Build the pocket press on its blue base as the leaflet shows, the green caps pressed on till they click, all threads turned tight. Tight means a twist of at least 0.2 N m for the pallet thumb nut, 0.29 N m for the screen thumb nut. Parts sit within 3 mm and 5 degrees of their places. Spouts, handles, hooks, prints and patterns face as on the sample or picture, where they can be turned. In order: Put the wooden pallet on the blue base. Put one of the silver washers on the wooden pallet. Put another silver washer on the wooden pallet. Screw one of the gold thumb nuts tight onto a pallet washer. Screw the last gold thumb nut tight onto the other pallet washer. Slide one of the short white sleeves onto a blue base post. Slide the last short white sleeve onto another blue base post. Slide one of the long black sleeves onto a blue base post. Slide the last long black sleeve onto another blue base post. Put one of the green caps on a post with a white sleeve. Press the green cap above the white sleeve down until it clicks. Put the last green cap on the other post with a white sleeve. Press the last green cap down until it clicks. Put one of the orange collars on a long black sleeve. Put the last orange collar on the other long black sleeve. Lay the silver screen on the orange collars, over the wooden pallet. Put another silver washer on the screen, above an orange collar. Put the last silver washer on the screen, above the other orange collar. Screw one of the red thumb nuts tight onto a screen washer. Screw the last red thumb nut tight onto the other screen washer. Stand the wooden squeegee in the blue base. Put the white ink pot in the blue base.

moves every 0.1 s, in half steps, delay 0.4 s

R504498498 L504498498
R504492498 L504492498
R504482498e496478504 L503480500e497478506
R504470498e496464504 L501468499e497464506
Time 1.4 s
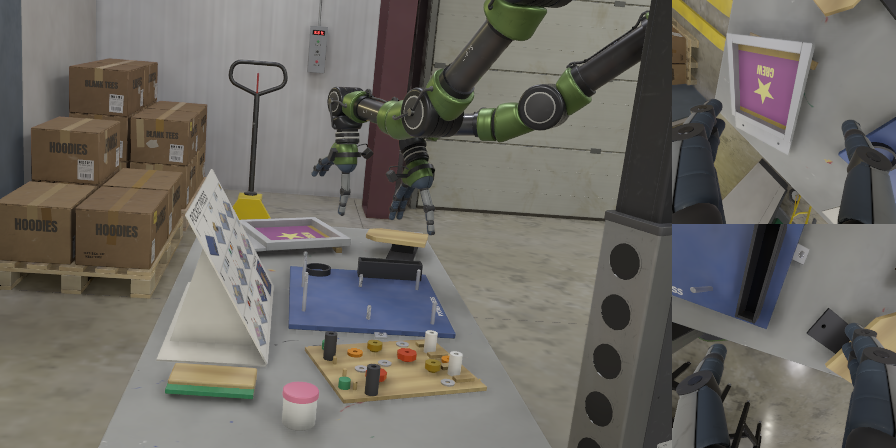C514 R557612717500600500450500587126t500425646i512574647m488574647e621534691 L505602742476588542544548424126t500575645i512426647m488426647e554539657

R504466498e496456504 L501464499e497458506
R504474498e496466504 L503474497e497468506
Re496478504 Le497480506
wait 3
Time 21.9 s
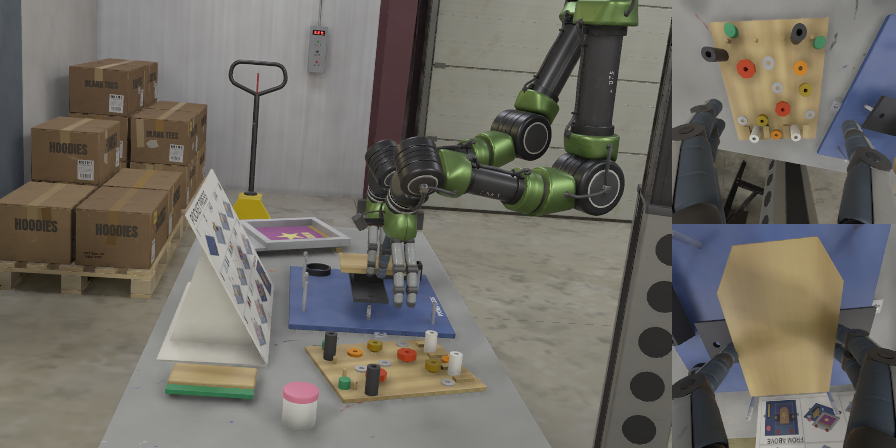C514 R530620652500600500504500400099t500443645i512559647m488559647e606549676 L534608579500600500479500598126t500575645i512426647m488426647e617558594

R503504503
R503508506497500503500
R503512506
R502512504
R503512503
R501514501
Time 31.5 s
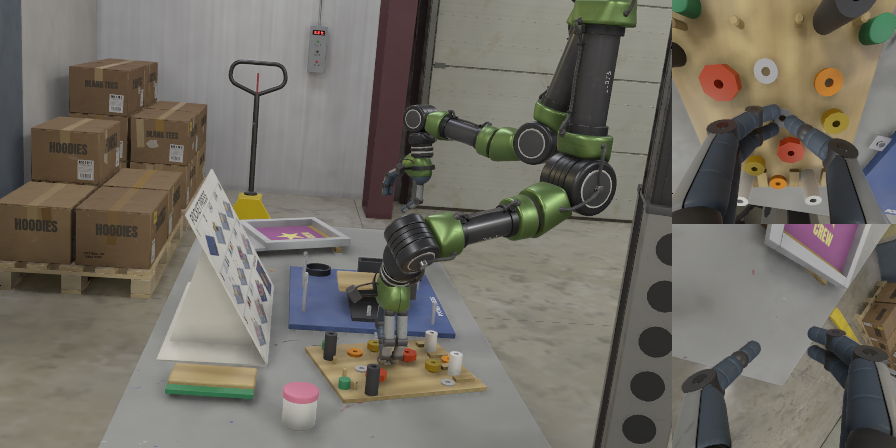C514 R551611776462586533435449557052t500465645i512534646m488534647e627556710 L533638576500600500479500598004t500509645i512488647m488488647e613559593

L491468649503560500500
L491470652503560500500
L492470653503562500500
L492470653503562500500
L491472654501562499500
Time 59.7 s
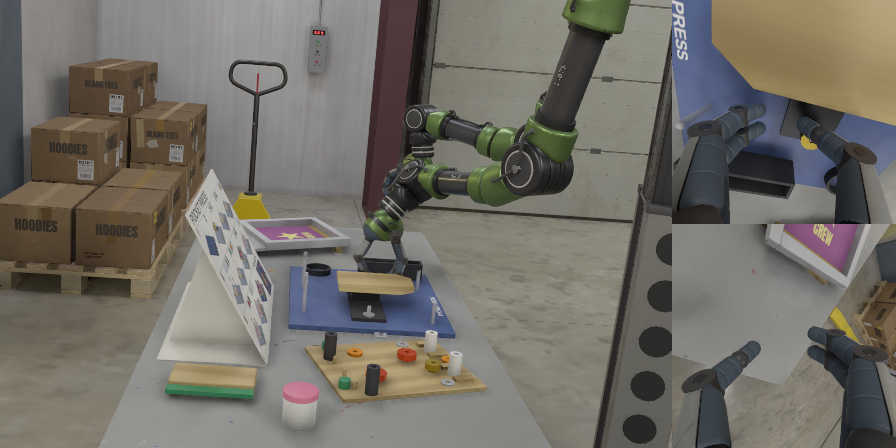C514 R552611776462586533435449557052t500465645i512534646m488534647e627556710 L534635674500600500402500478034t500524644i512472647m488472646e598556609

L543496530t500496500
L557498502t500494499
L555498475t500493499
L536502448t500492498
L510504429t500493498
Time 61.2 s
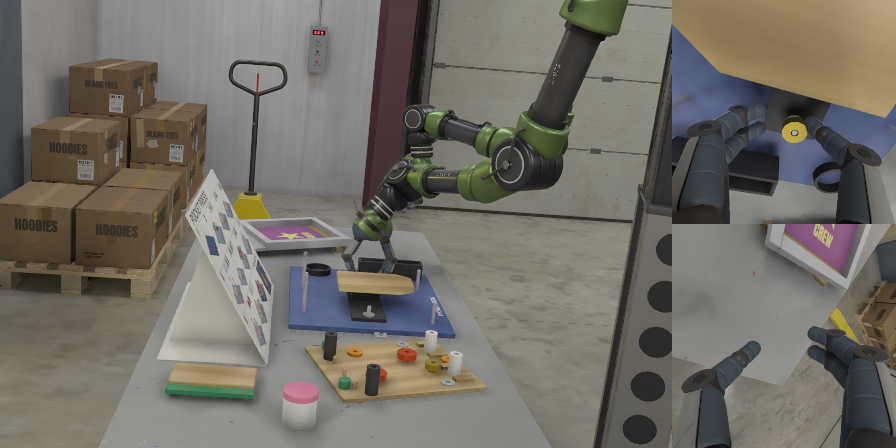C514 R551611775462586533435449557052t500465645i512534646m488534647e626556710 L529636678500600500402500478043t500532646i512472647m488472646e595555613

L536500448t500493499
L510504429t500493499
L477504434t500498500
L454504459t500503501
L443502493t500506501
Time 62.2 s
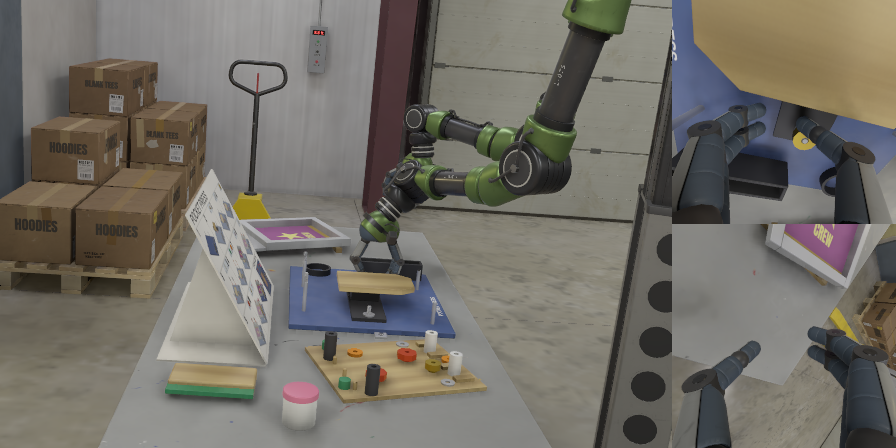C514 R552611775462586533435449557052t500465645i512534646m488534647e627556710 L532636674500600500402500478034t500523644i512472647m488472646e597556610

L539498518t500497500
L526498505t500495499
Lt500494499
Lt500494499
hold
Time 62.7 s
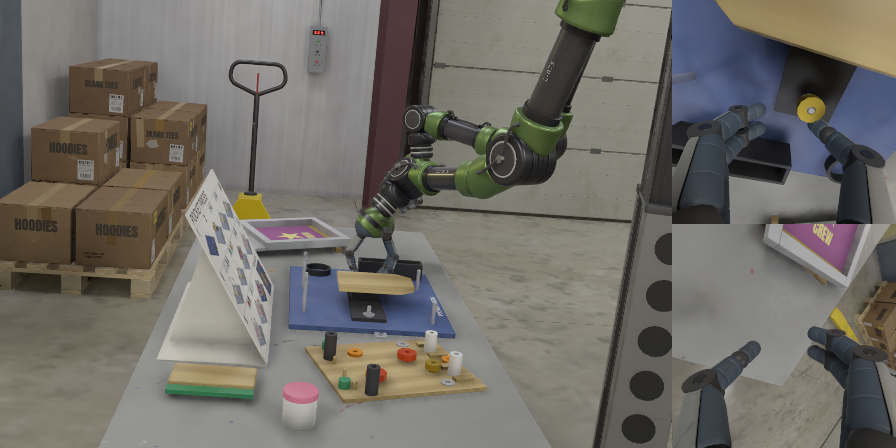C514 R551612776462586533435449557052t500465645i512534646m488534647e627556710 L532636684500600500402500479046t500535646i512472647m488472646e593554617

Lt500496500
L504498493t500497500
L518498481
L530498465
L524500446
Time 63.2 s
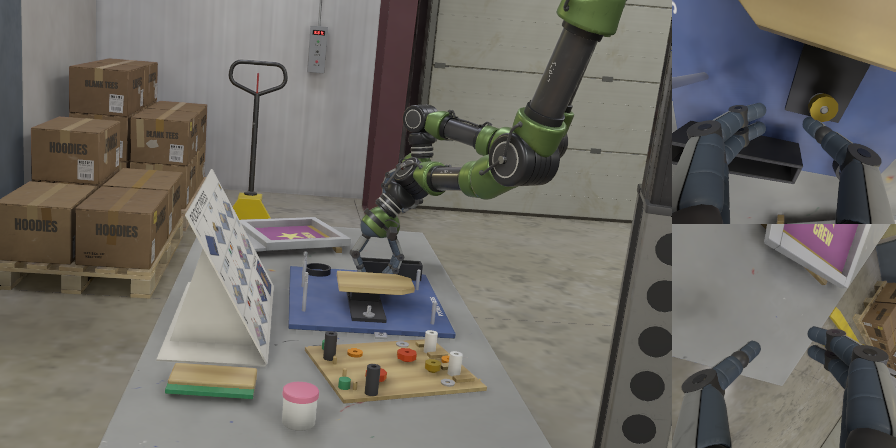C514 R551611776462586533435449557052t500465645i512534646m488534647e627556710 L534636685500600500402500479040t500529645i512472647m488472646e594554617

L503502436
L475502445t500503501
L454502464t500506501
L445500494t500508502
L448500522t500511502
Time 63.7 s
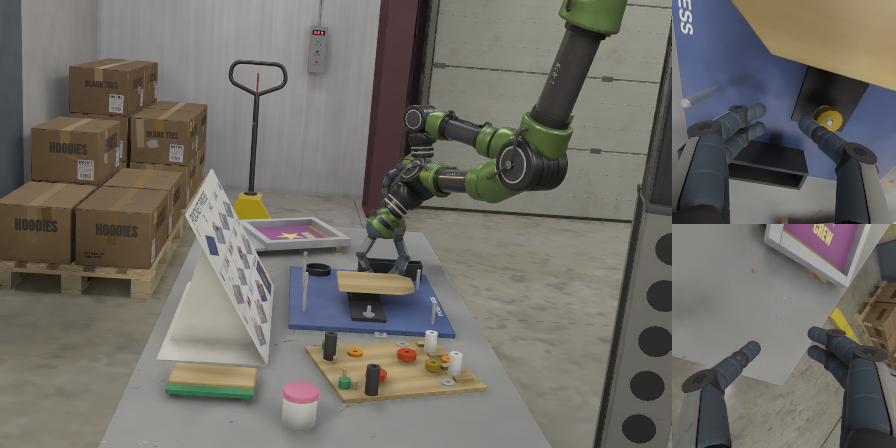C514 R552611776462586533435449557052t500465645i512534646m488534647e627556710 L538635680500600500402500479035t500524645i512472647m488472646e597555613

L466498545t500511502
L489496561
L520496552
L542496537t500499500
L542498523t500497499
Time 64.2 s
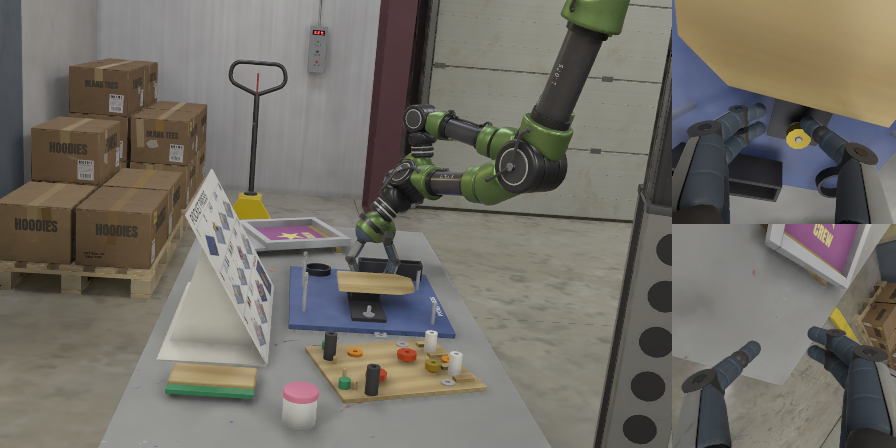C514 R551611775462586533435449557052t500465645i512534646m488534647e626556710 L530636675500600500402500478041t500530646i512472647m488472646e596556611

L526498514t500496499
L490500499t500494499
L462498488t500495499
L454500481t500496499
L466500478
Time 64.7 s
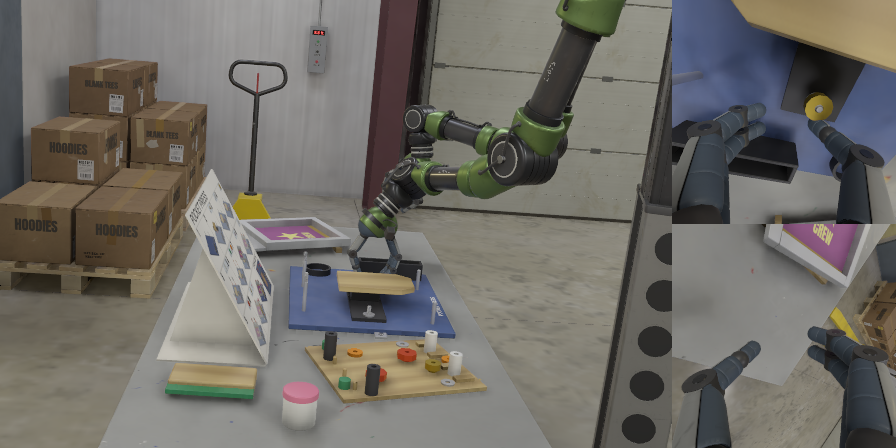C514 R552611776462586533435449557052t500465645i512534646m488534647e627556710 L534636685499600500402499479046t500535646i512472647m488472646e594554618

L477500472500498500500t500499500
L484500465500494500500t500500501
L486500465500482500500t500501501
L488500469501466501500
L493498482501448501500
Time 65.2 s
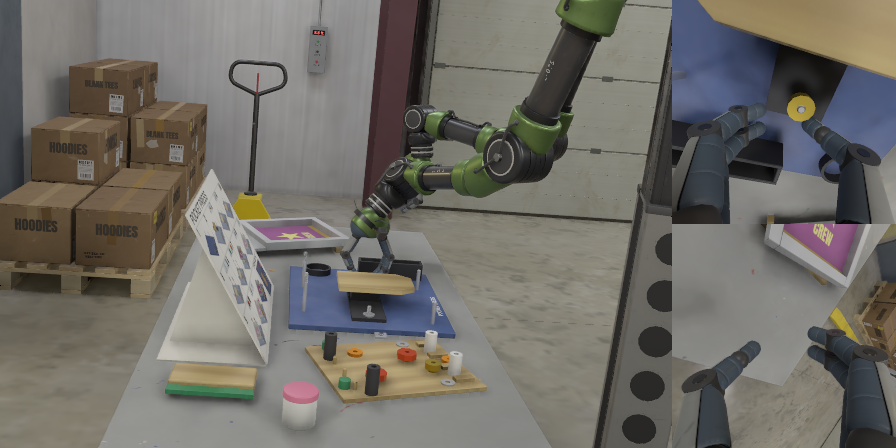C514 R551611776462586533435449557052t500465645i512534646m488534647e627556710 L528636683500600500402500478039t500528645i512472647m488472646e592553619

L496498490500434500500
L498498496500424500500
L501498496500420500500
L503498497499420501500
L501498496497426500500
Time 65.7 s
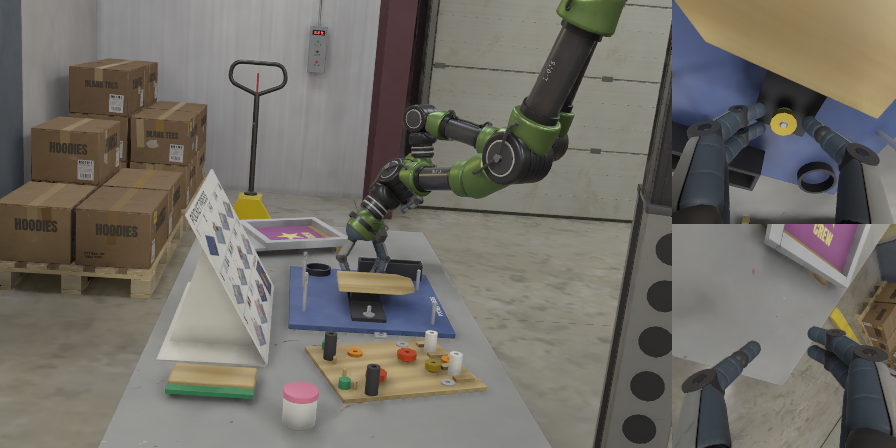C514 R552611776462586533435449557052t500465645i512534646m488534647e627556710 L526636678500600501408500460040t500529646i512472647m488472646e591553617

L501498496499438499500
L501498496499454499500
L501498496500472500500
hold
L503498497500494500500
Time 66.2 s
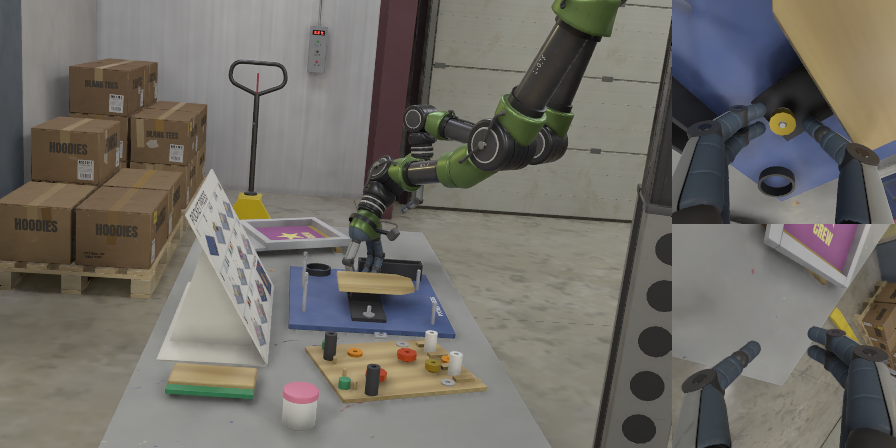C514 R551611776462586533435449557052t500465645i512534646m488534647e627556710 L526636677500600500440500420040t500529646i512472647m488472646e585549626

hold
hold
hold
L501500499t500495500i500504500m500504500
L500500500500502500500i500505500m500505500
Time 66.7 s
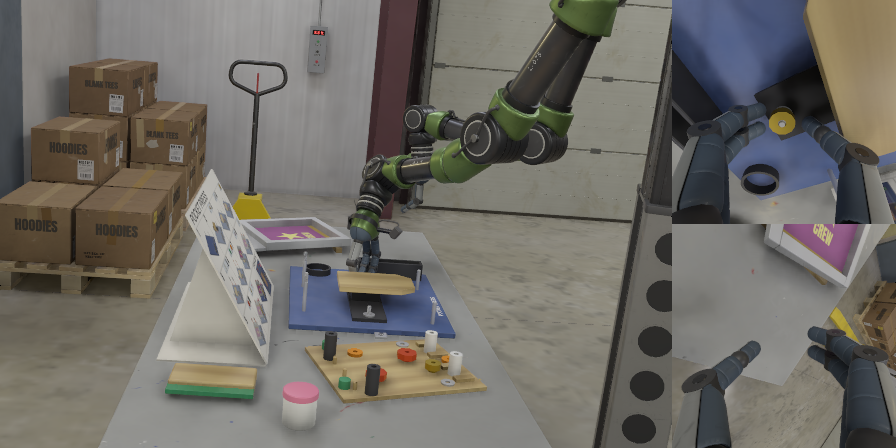C514 R551611776462586533435449557052t500465645i512534646m488534647e627556710 L525636677500600500454499411040t500529646i512472647m488472646e582546629

L500500500500516500500t500494500i500505500
L500498500500534500500t500494500i500505500m500505500
L501498499501562501500t500494500i500505500m500505500
L503498497501584501500t500494500i500505500
L504498496500600500500t500500499i500505500m500505500
L503498497500608500500i500505500m500505500
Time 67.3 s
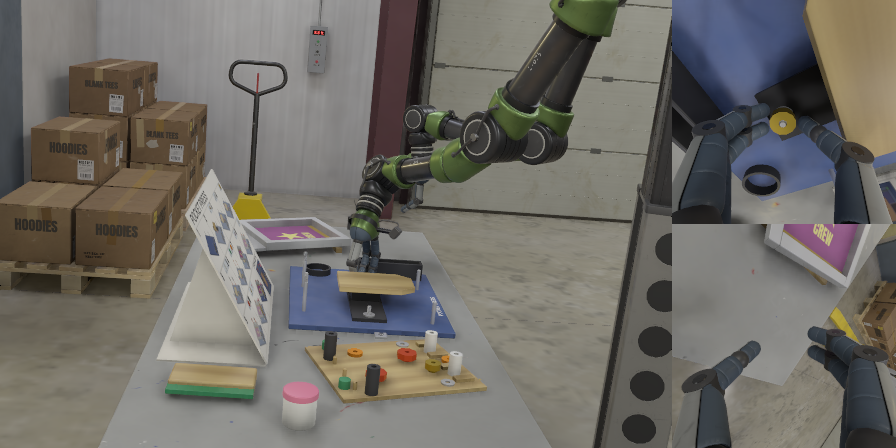C514 R551611776462586533435449557052t500465645i512534646m488534647e627556710 L525636678500600499451499413030t500523646i512477647m488477646e581546630

L501498499500612500500t500501499i500500499
L500498497501614501500t500499500i500501499m500499500
L501498496501614501500t500486495i500510496m500508497
L500498494501614501500t500474488i500520492m500517492
L501498496501612501500t500467481i500527488m500526487
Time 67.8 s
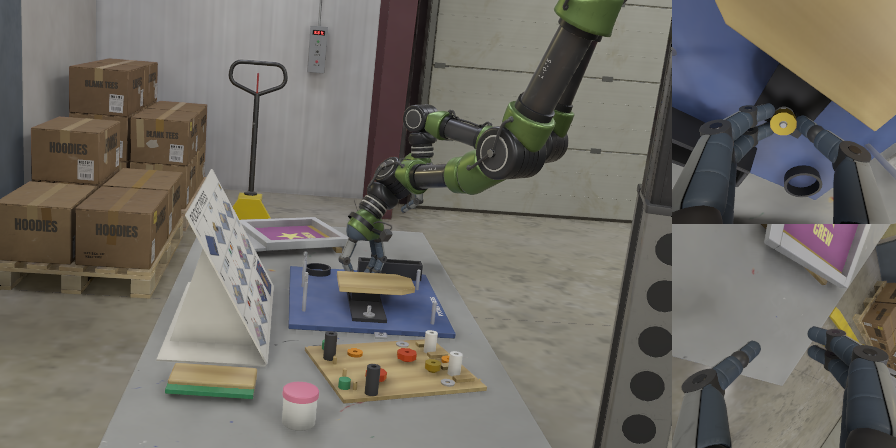C514 R552611776462586533435449557052t500465645i512534646m488534647e627556710 L526636678501600500411500455021t500521645i512482647m488483647e589551621

L501498496501608501500t500468482m500525488
L501496496503588503500t500469484i500525489
L500496494503564503500t500470484
hold
L498496496501518501500
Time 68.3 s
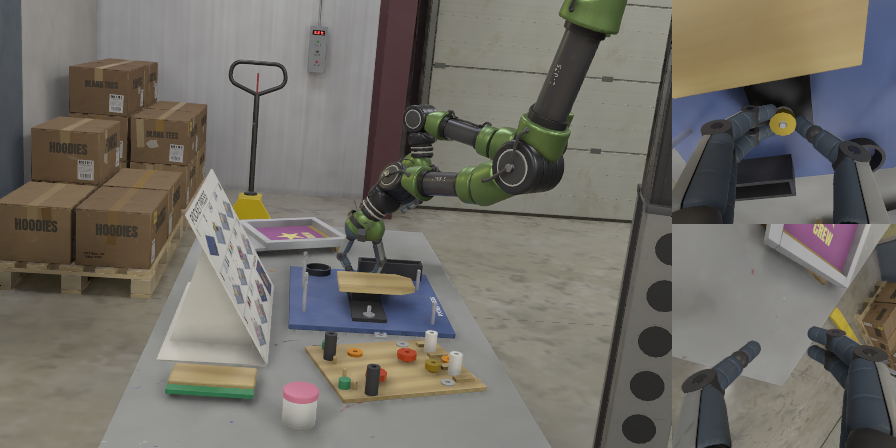C514 R551611776462586533435449557052t500465645i512534646m488534647e627556710 L526637678501600499404501529017t500518644i512484646m488485646e595556610

hold
hold
hold
hold
Lt500477489i500519492m500518492
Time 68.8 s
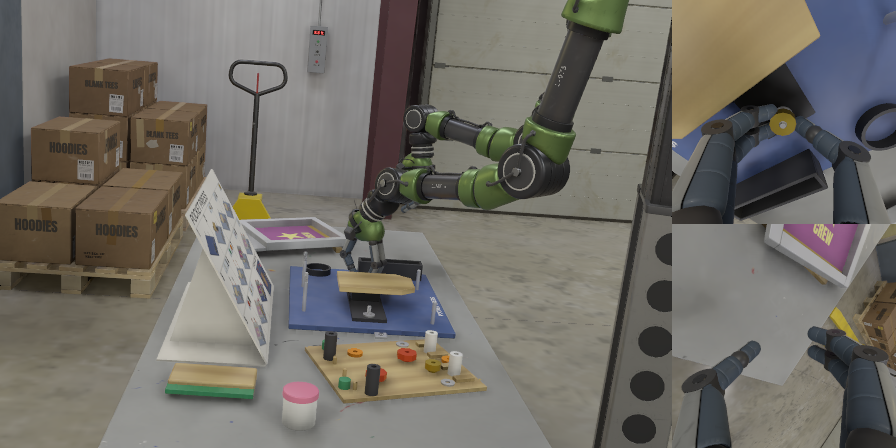C514 R552611776462586533435449557052t500465645i512534646m488534647e627556710 L526637678500600500420500560016t500518644i512484646m488485646e596557606

Lt500492497i500507498m500507498
Lt500501500i500499500m500499500
Lt500502500i500498500m500498500
Lt500502500i500497500m500498500
hold
Lt500501500i500499500
Lt500499500m500501499
L503498497500494500500
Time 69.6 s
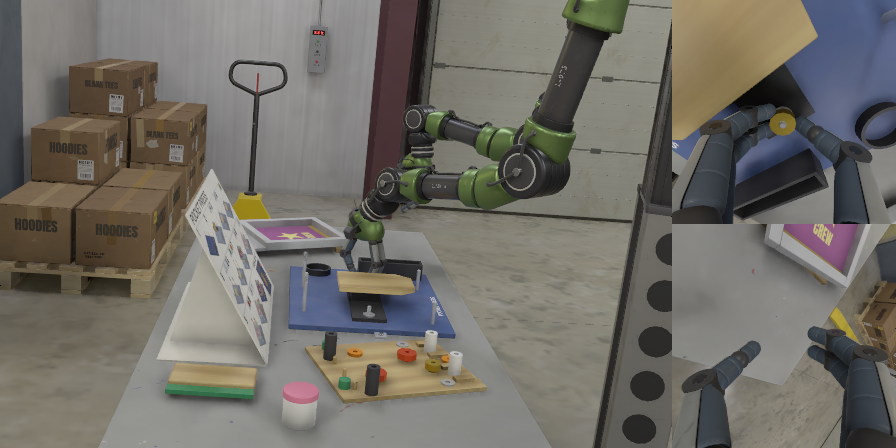C514 R552611776462586533435449557052t500465645i512534646m488534647e627556710 L526636678499600500421499561021t500520644i512482646m488482646e596557606

L503498497499466499500m500502499
L503500497500434500500m500502499
L501500499500402500500
L501500499500380500500m500502499
L500498500501368501500m500501500
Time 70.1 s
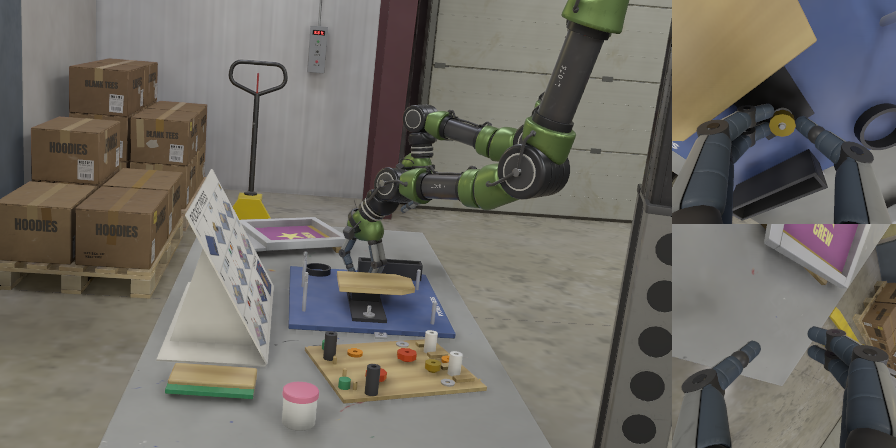C514 R551611776462586533435449557052t500465645i512534646m488534647e627556710 L525636678500600500420499560023t500521644i512481646m488480646e596557606

L500496500500360503500
L499496499500358503500t500498499m500499501
L500496500500358503500
L499496499499358501500t500498499
L499496499499358501500
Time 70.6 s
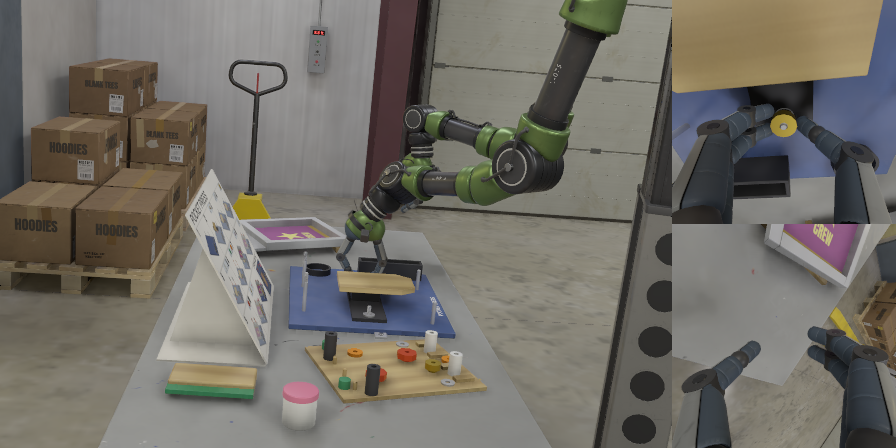C514 R551611776462586533435449557052t500465645i512534646m488534647e627556710 L526637677501600500400501505024t500522645i512481646m488482645e594555611

L500496497497380500500
L501496496497422500500
Lt500498499
Lt500498499
hold
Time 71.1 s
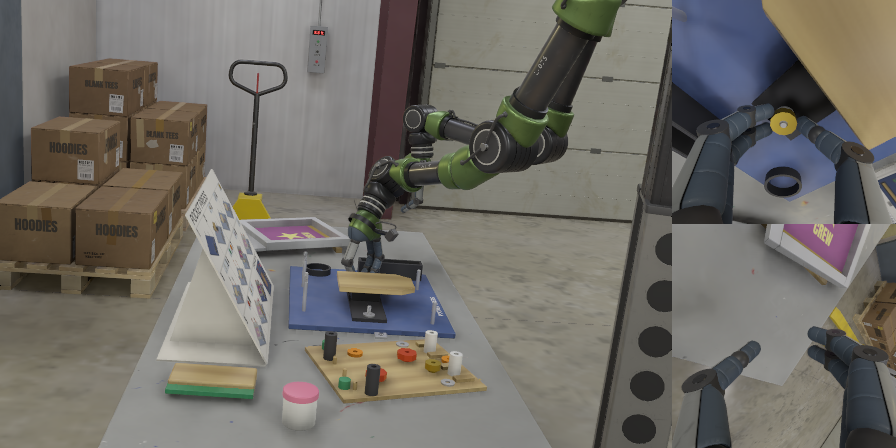C514 R551611776462586533435449557052t500465645i512534646m488534647e627556710 L525637678500600501438501422024t500521644i512481646m488481646e584548626

L501498499500498500500
L501498499i500501499
hold
Lt500499500
hold
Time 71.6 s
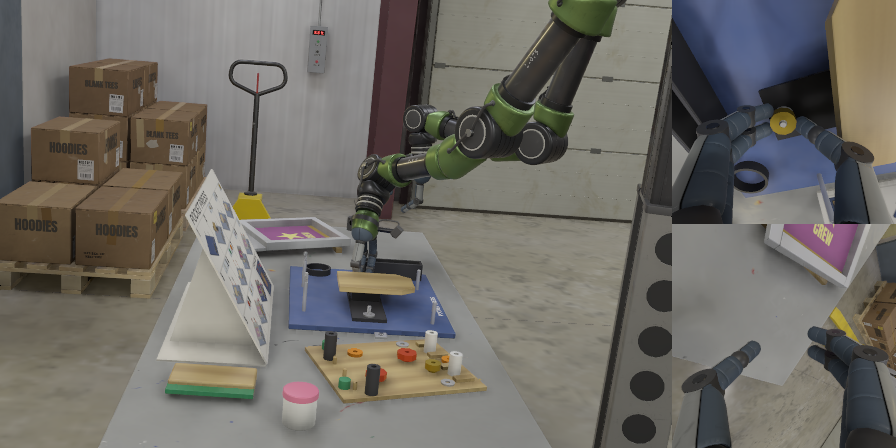C514 R551611776462586533435449557052t500465645i512534646m488534647e627556710 L525636677500600500468500405023t500520643i512480646m488481646e579544632

hold
Li500501500
Lt500498500
L501498499i500502500
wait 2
Lt500502502i500499501m500503501
L503498497t500503502m500504501
Lt500503501m500504500
L503498497i500499500m500506500
Lm500506500
Lt500499500i500501500m500501500
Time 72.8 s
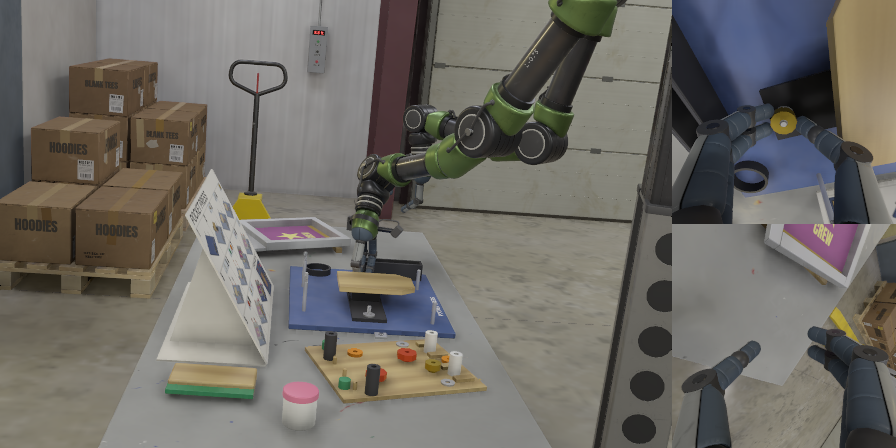C514 R551611776462586533435449557052t500465645i512534646m488534647e627556710 L525636678500600500468500405023t500521644i512480646m488481646e579544632

Lt500486496i500511497m500509496
Lt500474488i500521492m500519490
Lt500472486i500522491m500522489
Lt500479490i500516493m500518491
L503496497500502500500t500479490i500518493m500519491
L503496497500516500500t500476488i500520491m500521489
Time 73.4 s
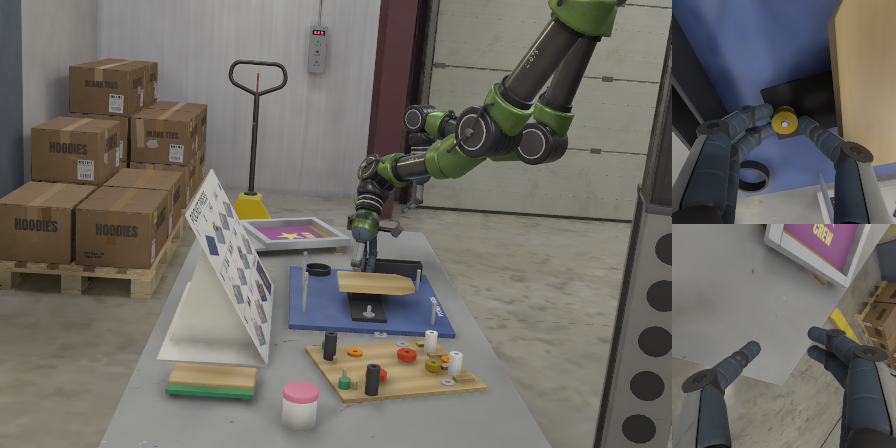C514 R551611776462586533435449557052t500465645i512534646m488534647e627556710 L526636678500600500468500405021t500521645i512481646m488486647e579544632

L503496497500534500500t500473486i500522490m500524488
L503496497500556500500t500476488i500520492m500521490
L503496497500576500500t500473486i500522490m500523488
L503496497500590500500t500471485i500523490m500524488
L503496497499598501500
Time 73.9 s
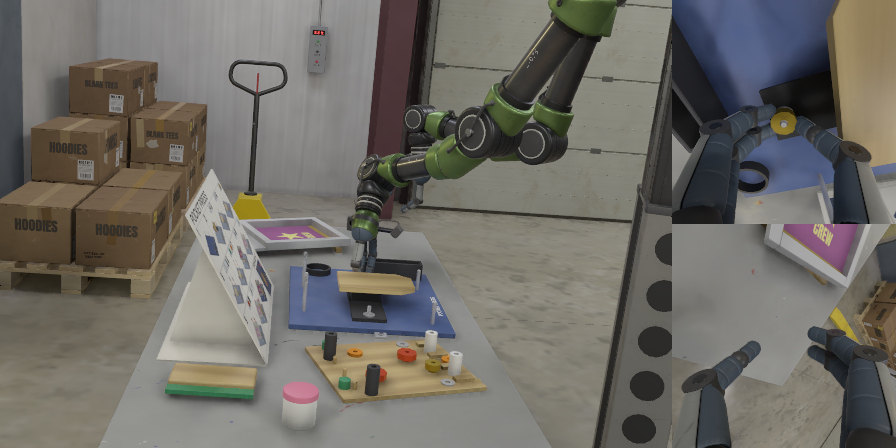C514 R551611776462586533435449557052t500465645i512534646m488534647e627556710 L525636678500600500466500406017t500519644i512483646m488487646e579544632

L503496497500600503500
L503496497500600503500t500472485
L504496496501600501500
L503496494500598500500
L503496494501582501500
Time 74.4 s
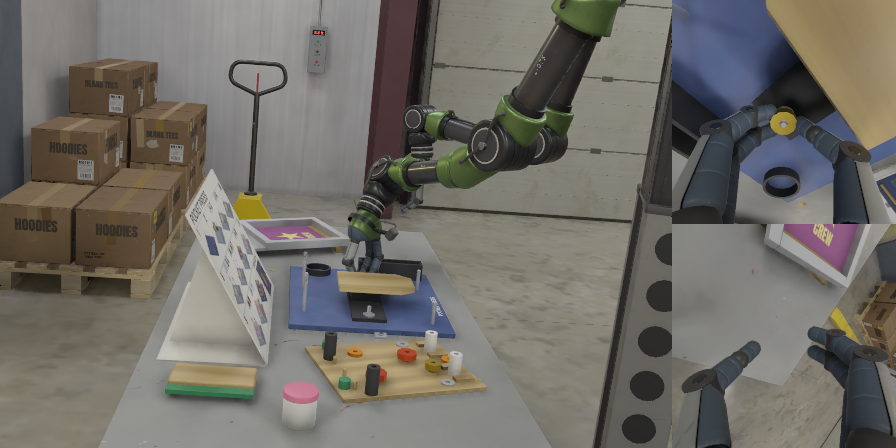C514 R551611776462586533435449557052t500465645i512534646m488534647e627557710 L525636678501600500427501431016t500518644i512484646m488487646e586550624

L503496494500562503500
L503496494500538503500i500524489
hold
Li500526487m500518490
hold
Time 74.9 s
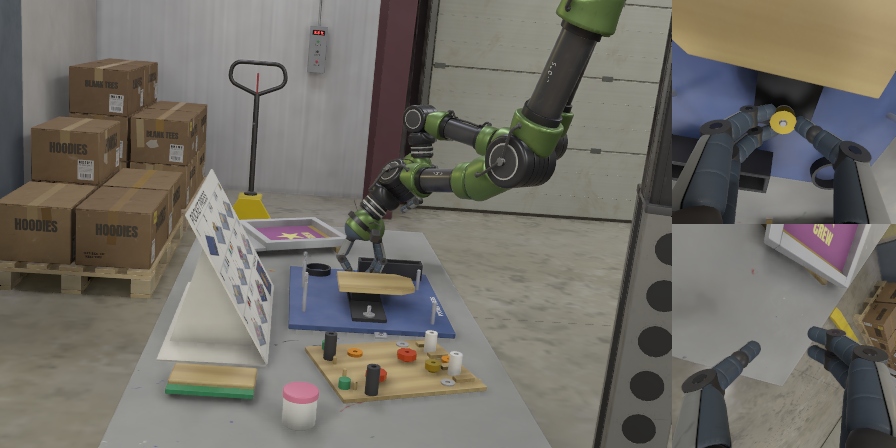C514 R551611776462586533435449557052t500465645i512534646m488534647e627556710 L526636678501600500401501487016t500518644i512483646m488488646e593554614

hold
Lt500479490i500520491m500513493
L503494489t500493497i500507498m500505498
Lt500501500i500499500m500499500
L503492489t500502500i500498500m500498500
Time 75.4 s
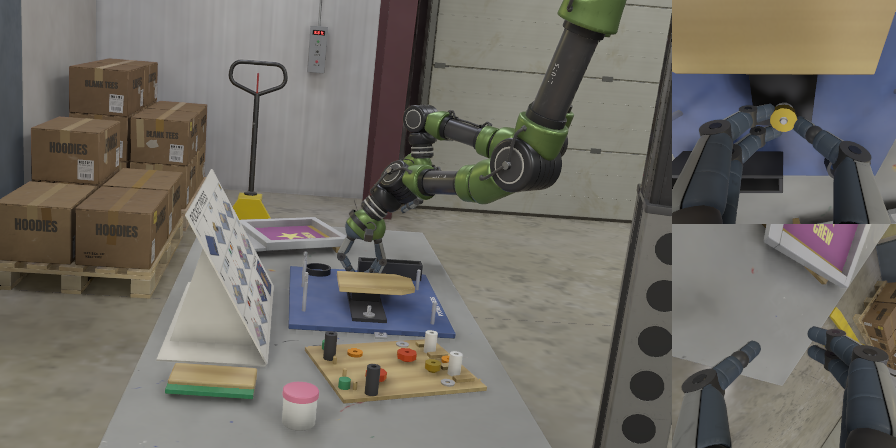C514 R551611776462586533435449557052t500465645i512534646m488534647e627557710 L526636679500600500400500504013t500517643i512482646m488492645e594555612

L500486489t500503500i500497500m500497499
L500476486500498500500t500503500i500496500m500497499
L497458477504486504500t500514501i500489500m500481500
L494440466509472508500t500519501i500486500m500474499
L489434451516450512500t500513501i500488500
L484436438520434514500t500505501m500489500
L483452425522422515500m500499500
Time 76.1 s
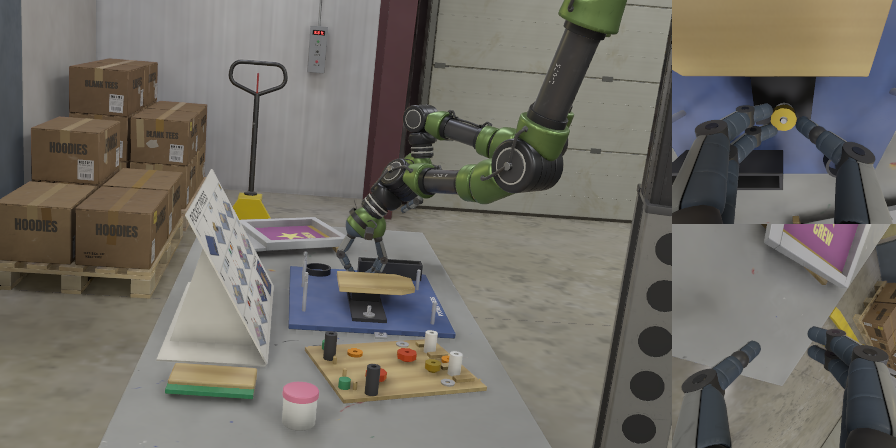C514 R551611776462586533435449557052t500465645i512534646m488534647e627556710 L526635678500600500400500504023t500522644i512479646m488485646e595555611

L481468421521416512500m500502501
L481482418521414509500
L481492418521412507500
L483498417523412505500
L484502418521412504500
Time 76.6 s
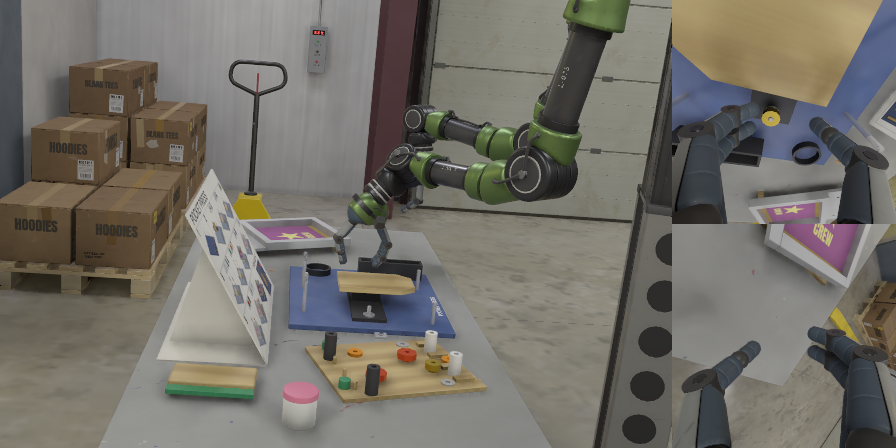C514 R551611776462586533435449557052t500465645i512534646m488534647e627556710 L523624669491599509404494472057t500537645i512465646m488462646e600558603

L485502420523412502500
L490504421521412501500
L493504421523412499500
L494504422524414498500
L495504421524414498500
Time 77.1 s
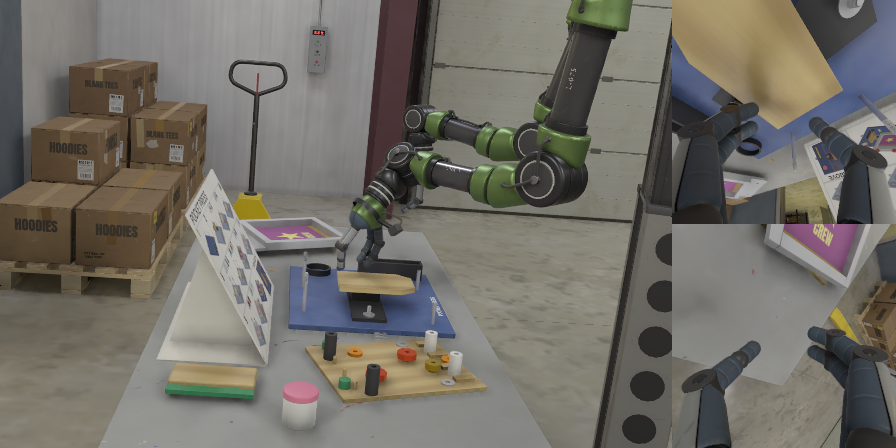C514 R551611776462586533435449557052t500465645i512534646m488534647e627556710 L519622654479597515436498423056t500537646i512464646m488463647e603558598

L498506424524414498500
L502506422524414495500
L505506425525414494500
L510504426525414494500
L512504426525414494500
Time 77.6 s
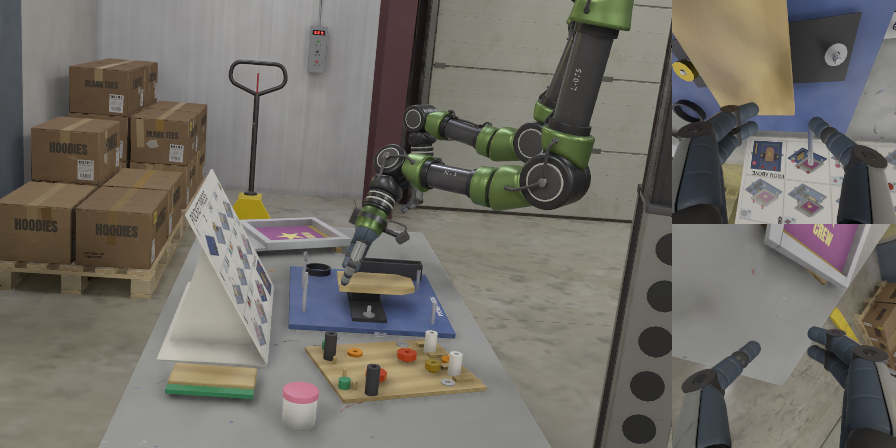C514 R551611776462586533435449557052t500465645i512534646m488534647e627556710 L517623639470594516489513401056t500537646i512464646m488463647e604559596

L517504427525414494500
L520504427525414491500
L522504430525414491500
L527506431525414491500
L528504433525414491500
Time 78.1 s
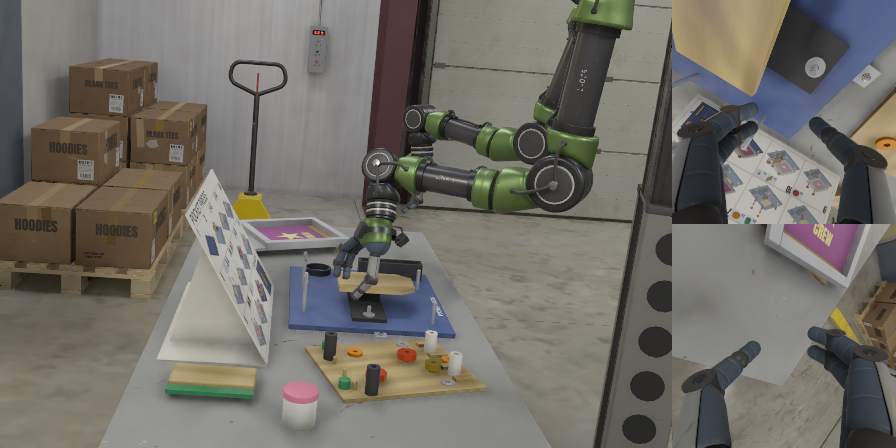C514 R551611776462586533435449557052t500465645i512534646m488534647e627556710 L517624625465593513545529415056t500537646i512464646m488463647e606559593

L532504434524414490500
L538504434524414490500
L540504435522412488500
L542506435522412488500
L545506438522412488500
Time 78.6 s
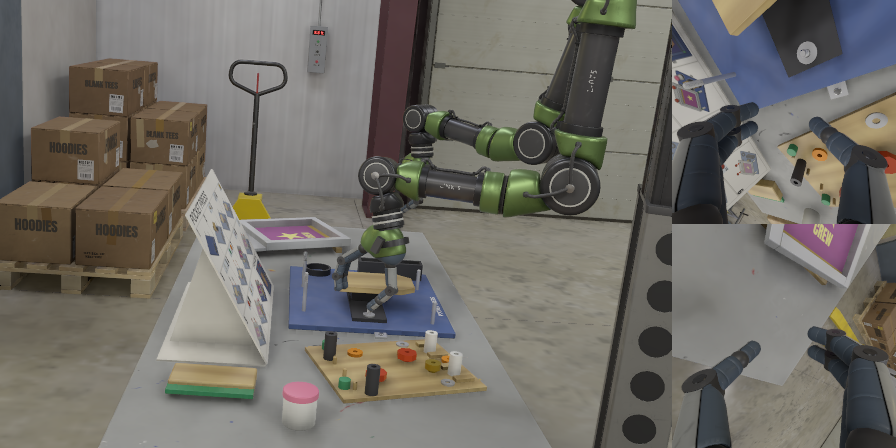C514 R551611776462586533435449557052t500465645i512534646m488534647e627556710 L521625611464593508584536460056t500537646i512464646m488463647e610559591

L548504438521414487500
L550504439520414488500
L552504439518414487500
L555506442517412485500
L555504442517412485500
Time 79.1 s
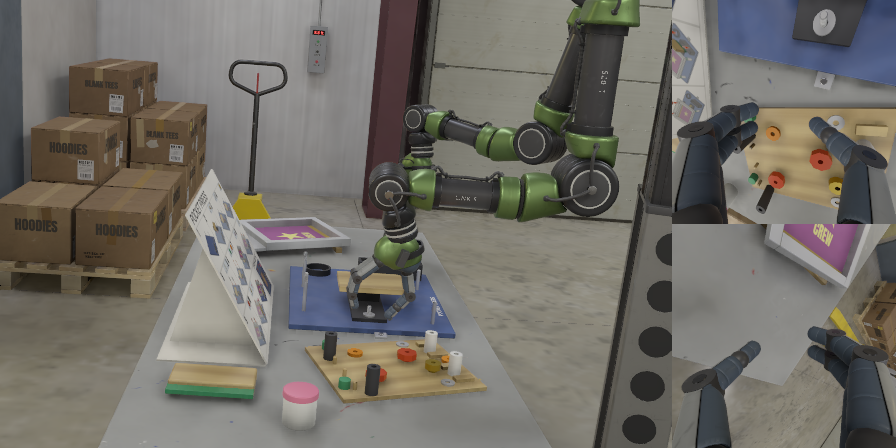C514 R551611776462586533435449557052t500465645i512534646m488534647e627556710 L529626598468595503593531520056t500537646i512464646m488463647e616559591

L557506444515412484500
L558508442514414483500
L560510443512414481500
L558516445512416479500
L557520449511418477500
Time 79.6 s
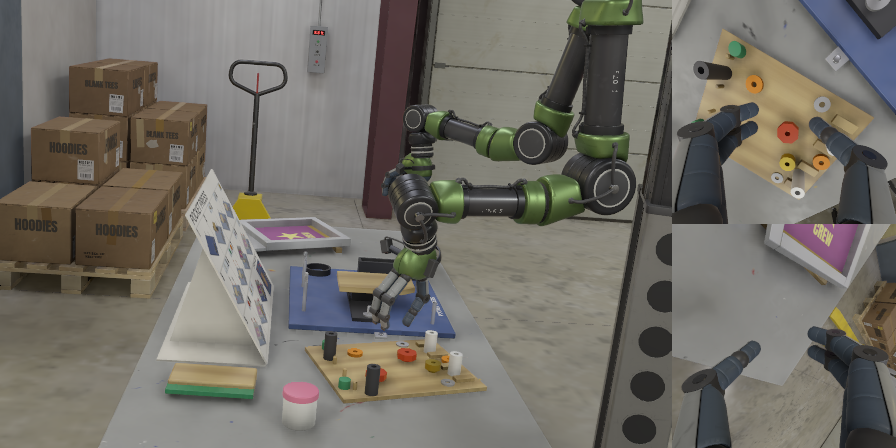C514 R551611776462586533435449557052t500465645i512534646m488534647e627556710 L538627587477597498568517572056t500537646i512464646m488463647e623558594

L546522458509432479500
L533518468507450481500
L522510480504470487500
L511504488
hold
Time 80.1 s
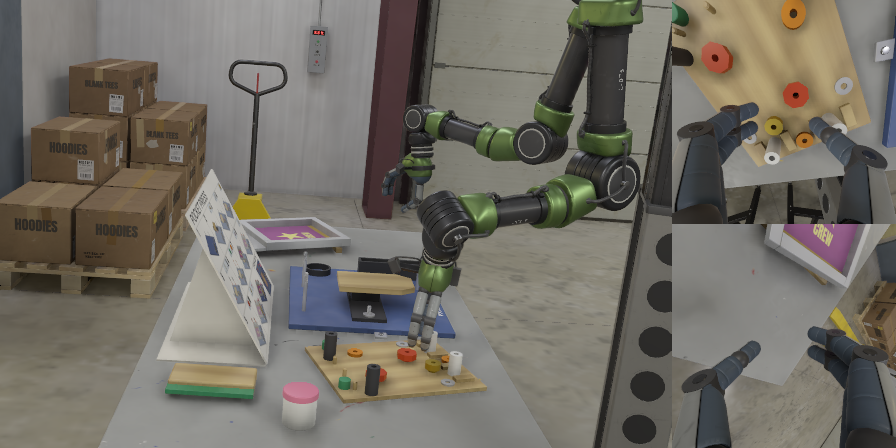C514 R551611776462586533435449557052t500465645i512534646m488534647e627556710 L550630576491600498519504598056t500537646i512464646m488463647e626557600

hold
hold
L503510500t500496500i500504500m500504500
L503522500t500495500i500505500m500505500
L503528500t500495500m500505500
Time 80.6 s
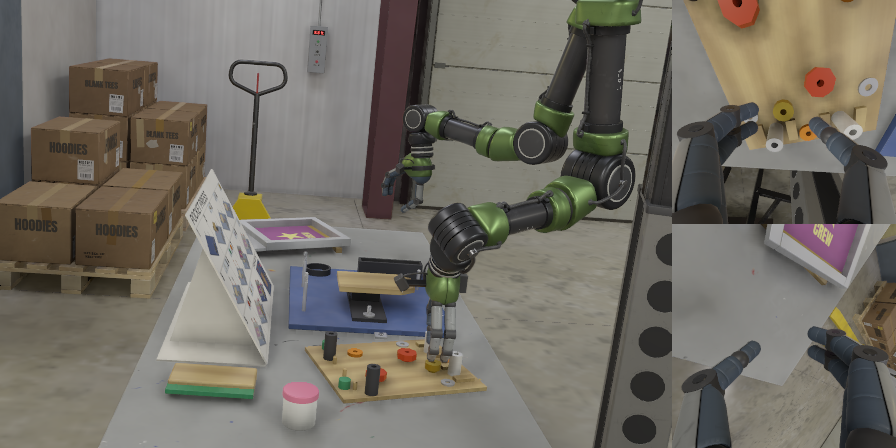C514 R551611776462586533435449557052t500465645i512534646m488534647e627556711 L554632572500600500496500600056t500537646i512464646m488463647e625557601

L503530500t500495500i500505500m500505500
L503526500t500495500i500505500m500505500
L503524500t500494500m500505500
L503520500t500494500i500505500m500505500
L503514500t500494500i500504500m500505500
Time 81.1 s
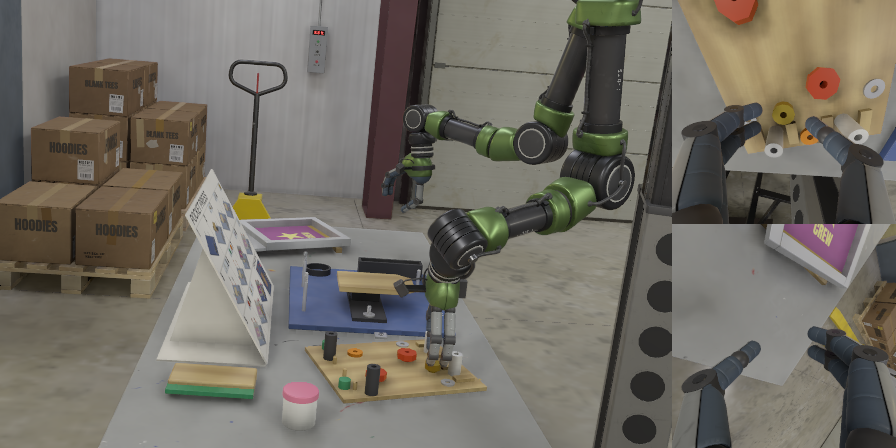C514 R551611776462586533435449557052t500465645i512534646m488534647e627556710 L554635572500600500496500600047t500532646i512469646m488468647e624557601

Lt500494500i500504500m500505500
L501504499t500494500i500504500m500505500
Lt500494500i500504500m500505500
Lt500494500i500504500m500505500
Lt500494500i500504500m500505500
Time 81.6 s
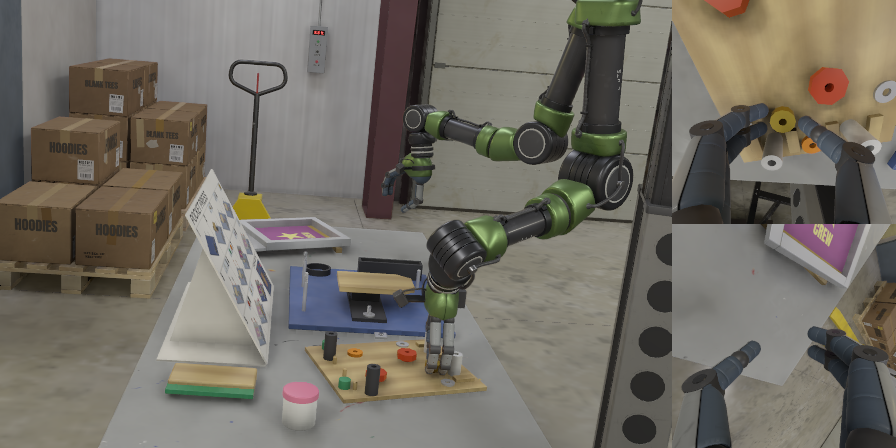C514 R551611776462586533435449557052t500465645i512534646m488534647e627556710 L555639572500600500496500600032t500524646i512475646m488475647e623557600

Lt500498499i500500501m500501500
Lt500495498i500503499m500504499
Lt500491496i500507498m500507497
Lt500489496i500509497m500509497
hold
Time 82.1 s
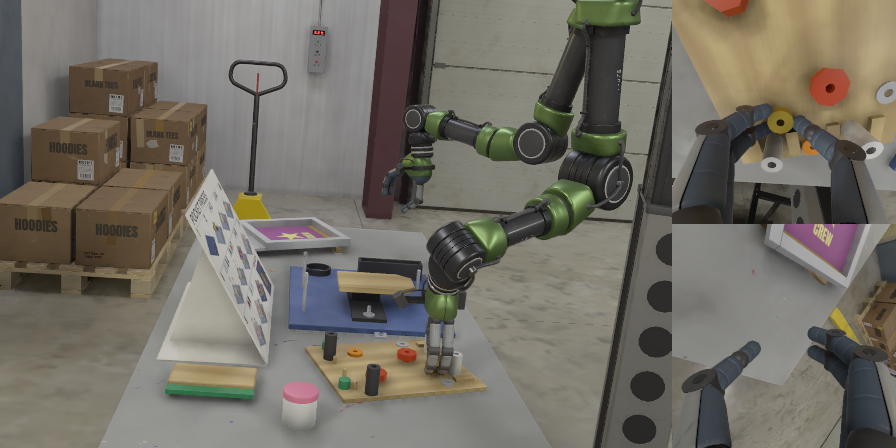C514 R551611776462586533435449557052t500465645i512534646m488534647e627556710 L555640572500600500496500600021t500517646i512479647m488480647e623557600

Lt500489496i500509497m500509497
L501500501
hold
hold
hold
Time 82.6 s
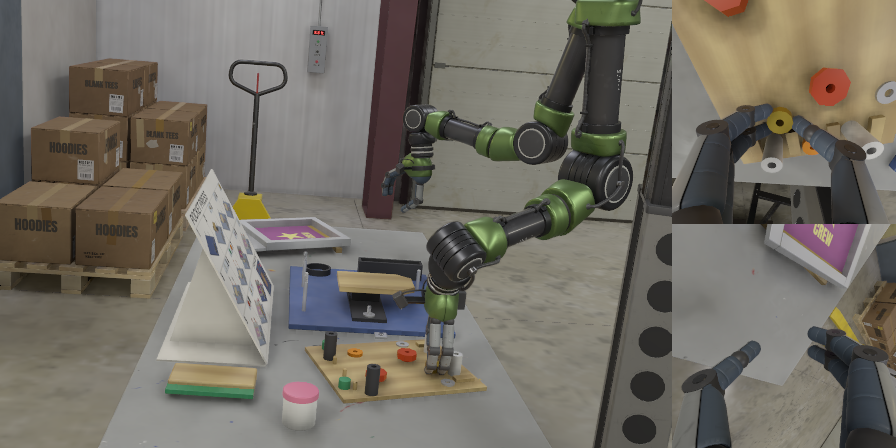C514 R551611776462586533435449557052t500465645i512534646m488534647e627556710 L555640572500600500496500600019t500516645i512480646m488480647e623557600

hold
L501492499
L500484500
L499464504
L495448514500504500500
L485440539500510500500
L475444564500518500500
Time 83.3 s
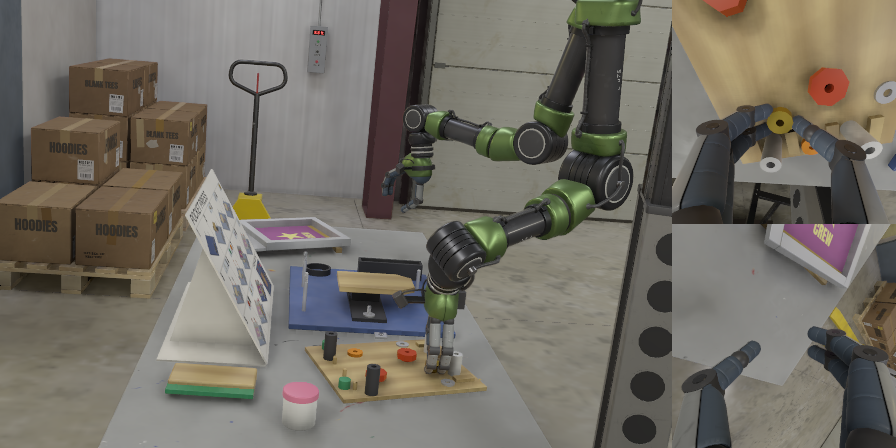C514 R551611776462586533435449557052t500465645i512534646m488534647e627556710 L555639572500600500496500600019t500516645i512480646m488480646e623557600

L460458591501526501500
L450472613503532500500
L443486626503534500500
L441492631503536500500
L442496636501538501500
